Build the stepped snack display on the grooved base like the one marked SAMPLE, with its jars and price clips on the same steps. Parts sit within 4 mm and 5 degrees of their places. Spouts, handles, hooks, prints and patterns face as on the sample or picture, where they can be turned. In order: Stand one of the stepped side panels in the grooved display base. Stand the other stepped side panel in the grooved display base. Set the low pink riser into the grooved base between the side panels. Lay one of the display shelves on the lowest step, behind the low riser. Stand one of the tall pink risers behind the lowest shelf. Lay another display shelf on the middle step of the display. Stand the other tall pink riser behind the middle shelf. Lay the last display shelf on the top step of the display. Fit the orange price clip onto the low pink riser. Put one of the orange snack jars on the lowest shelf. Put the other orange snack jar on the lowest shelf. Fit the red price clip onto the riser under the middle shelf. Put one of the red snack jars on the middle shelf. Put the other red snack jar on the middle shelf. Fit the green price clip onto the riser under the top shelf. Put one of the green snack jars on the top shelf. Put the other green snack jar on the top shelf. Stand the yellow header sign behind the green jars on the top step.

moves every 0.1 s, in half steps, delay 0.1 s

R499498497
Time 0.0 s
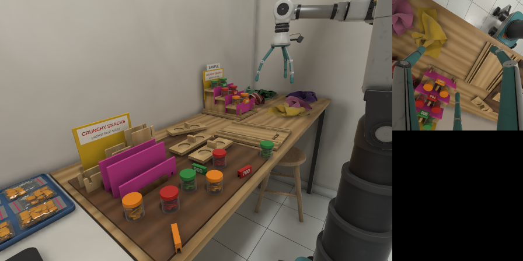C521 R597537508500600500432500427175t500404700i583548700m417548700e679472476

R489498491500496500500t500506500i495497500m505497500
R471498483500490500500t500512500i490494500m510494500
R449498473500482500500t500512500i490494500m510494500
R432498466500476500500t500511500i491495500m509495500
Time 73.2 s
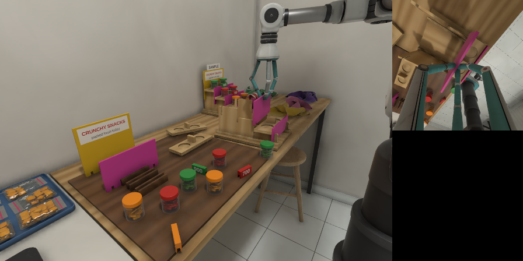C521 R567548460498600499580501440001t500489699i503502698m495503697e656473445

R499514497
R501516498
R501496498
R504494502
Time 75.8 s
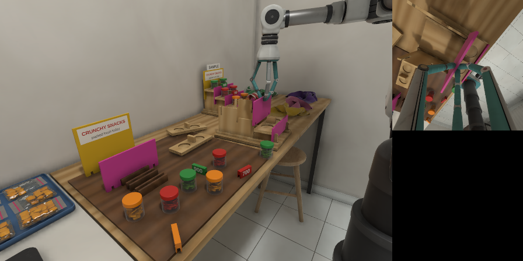C521 R567549459497600498578501438001t500489699i503502698m495503697e656473445

R501512498
R501512498
R502512496
R500512496
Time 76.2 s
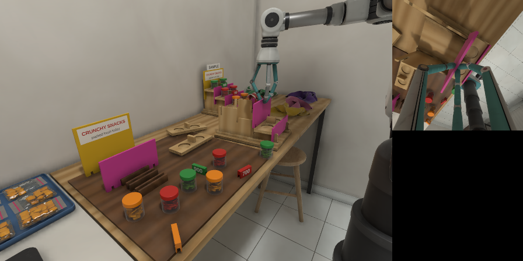C521 R567552459497600498578501438001t500489699i503502698m495503697e656473445

R500512496
R500512496
R502512496
R502512496
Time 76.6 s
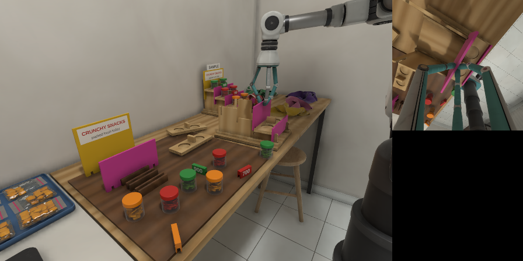C521 R567554459497600498578501438001t500489699i503502698m495503697e656473445

R501512498
R499512497
R499512497
R500512496
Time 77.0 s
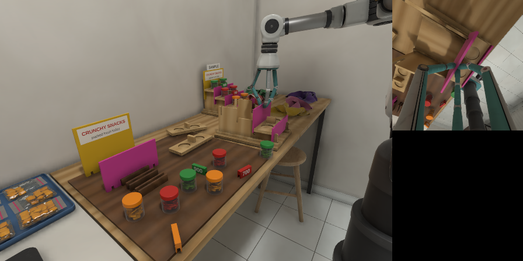C521 R567557459497600498578501438001t500489699i503502698m495503697e656474445

R500512496
R500512496
R499512497
R501512498
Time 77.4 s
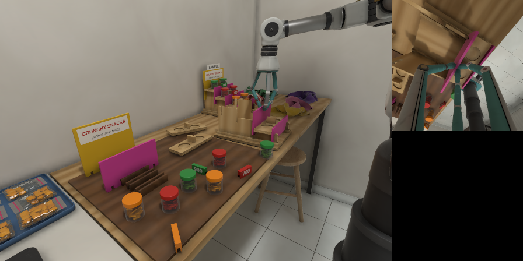C521 R567559459497600498578501438001t500489699i503502698m495503697e656474445

R501512498
R502512496
R500512496
hold
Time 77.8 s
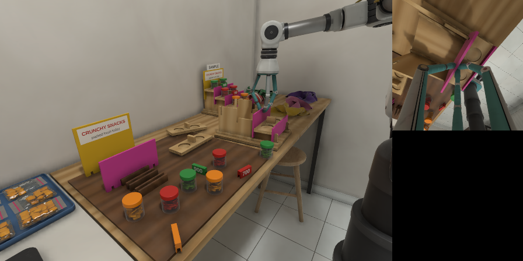C521 R567562459497600498578501438001t500489699i503502699m495503697e656475445

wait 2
Rt500512496i489489494m511493495
Rt500504498i496496498m504498498
Rt500499500i501500500m499500500
Rt500499500i501501500m499501500
R501496498t500499500i502501500m499501500
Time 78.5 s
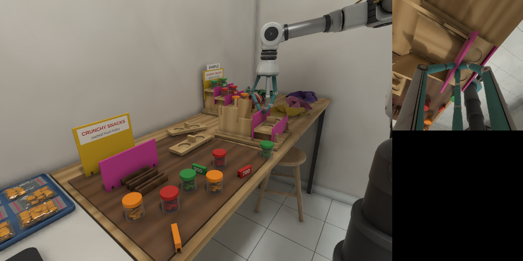C521 R567562459497600498578501438003t500487699i504503699m494503698e656475445

Rt500498500i502501500m498501500
R501496498t500494500i507503500m495503500
Rt500494500i510505500m494504501
Rt500497500m494503501
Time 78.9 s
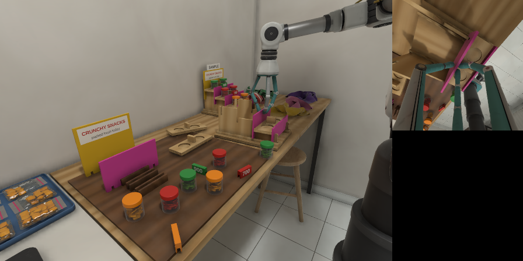C521 R567562459497600498578501438014t500482699i509505699m490506698e656475445

Rt500501500m496502501
Ri502501501
Rt500501501
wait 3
R501474498
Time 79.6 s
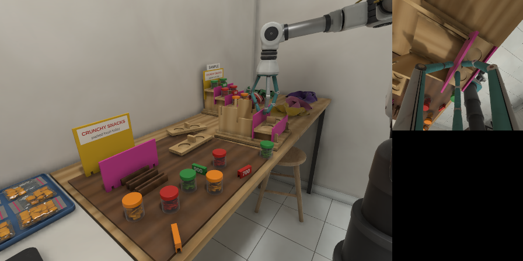C521 R567562459497600498578501438023t500482700i516509700m485509699e656475445

R497448497500502500500
R485418494500510500500
R468406488501520498500t500498500i502501500m497502501
R446416483501532498500t500493500i506503500m493504501
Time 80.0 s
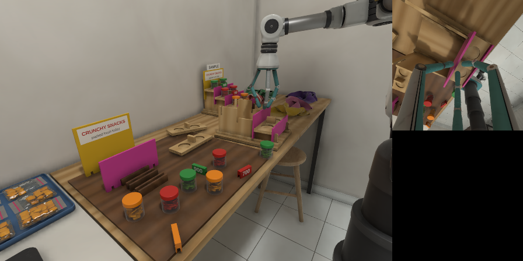C521 R566554459497600498577501436024t500482700i516509700m485509699e656474445

R430438480501542498500
R418464477499548497500
R413484474499552497500
R411500474499552497500e415524528
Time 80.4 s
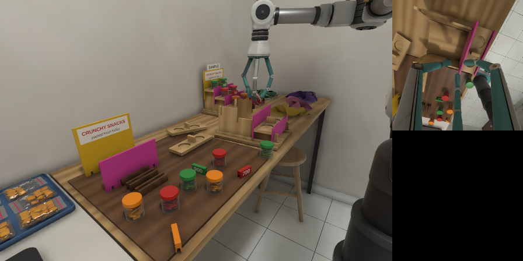C521 R556545456497600498560500420037t500475700i522512700m478513700e647477449

R411510474501552498500e415524524
R411518474501552498500
R413522474501552498500
R411526474501552498500
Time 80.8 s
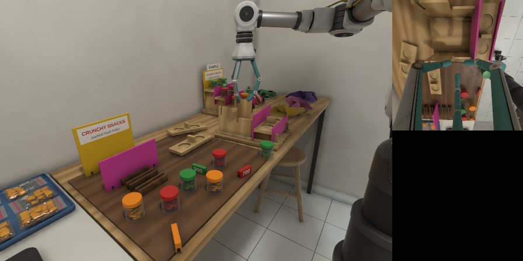C521 R541547453499600499535499406038t500475700i522512700m478513700e632481453

R411528474503552499500
R412530472503552499500
R412530472503552499500
R413530474503552499500
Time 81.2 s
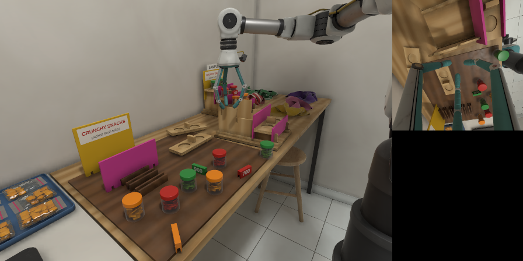C521 R527552449500600500507500400038t500475700i522512700m478513700e617486455

R411530474502552501500
R411530474502552501500
R411530474502552501500
R413530474503552499500
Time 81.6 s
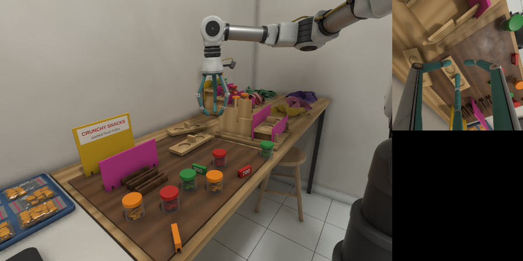C521 R513557445500600500478500403038t500475700i522512700m478513700e603491454

R413530474503552499500
R413532474502552501500
R416538473502550501500
R429544477502542501500
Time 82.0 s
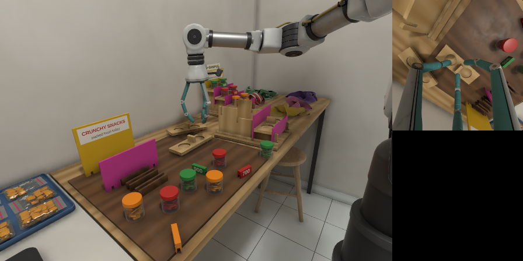C521 R499563442501600501451502413038t500475700i522512700m478513700e588495450

R446546483502532501500
R470534489
hold
hold
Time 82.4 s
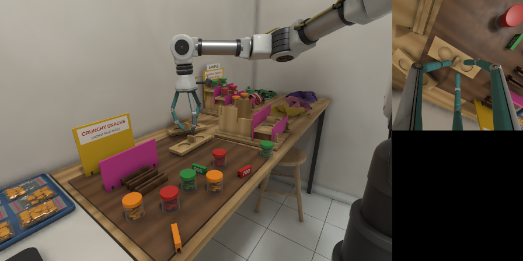C521 R490570439502600501436502423038t500475700i522512700m478513700e578499446

R499500497
hold
hold
R499512497500502500500
R501526498
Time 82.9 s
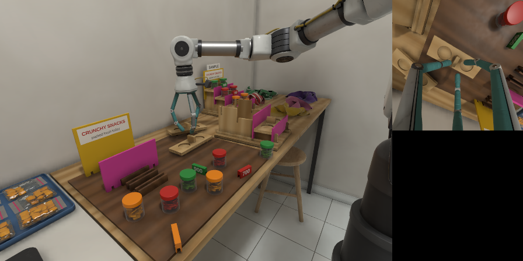C521 R490570439501600502436502423038t500475700i522512700m478513700e578499446

R501538498
R501540498t500504500i497498500m503498500
R501536498t500509500i492496500m508495500
R503532499t500503499i497499499m503498499
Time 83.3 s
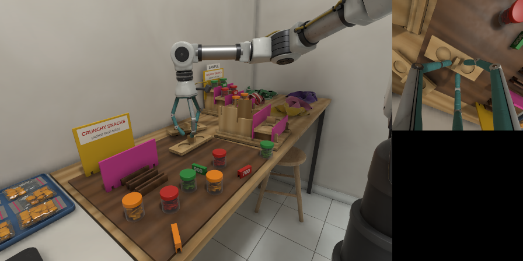C521 R490575439501600501435502424036t500476700i521512700m479512700e578501445

R503520499t500508498i490494497m510494497
Rt500514496i483490494m517490494
Rt500518494i479488492m521488492
Ri486490494m514490494
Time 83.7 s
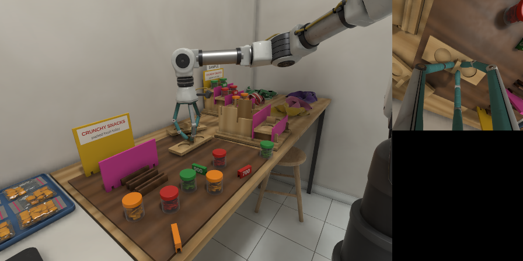C521 R490580440501600501435502424012t500485698i509506697m491506697e578503444

Rt500517494i491489495m509489495
Rt500516495
Ri492488495m509488495
Rt500515496i492487496m508487496
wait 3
R501476498t500517494i494487495m507487495
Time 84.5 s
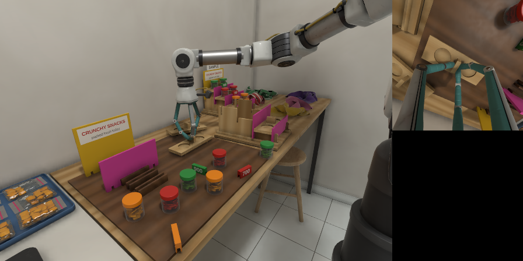C521 R490580440501600501435502424006t500485699i505505697m495505697e578503444

R501450498
R504418500
R511396500i495488496m506487496
R520386504
